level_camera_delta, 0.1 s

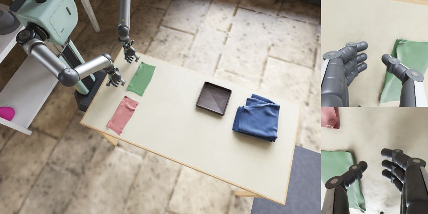R -358 1404 767, 15 99 -5, -92 16 36, 26, tips 0 -23 145, 23 21 146, 0 21 147, -23 21 147. L -263 1403 978, 15 99 -6, 92 -16 -35, 26, tips 0 23 145, 23 -21 146, 0 -21 146, -23 -21 147. Base. Camera 1443, -3 93 38, 100 3 0

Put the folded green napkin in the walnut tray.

R493488502501500503501t500500500i500501500m500500500r500499500 L493488502502500503501t500500500i500500500m500500500r500500500 B500500500
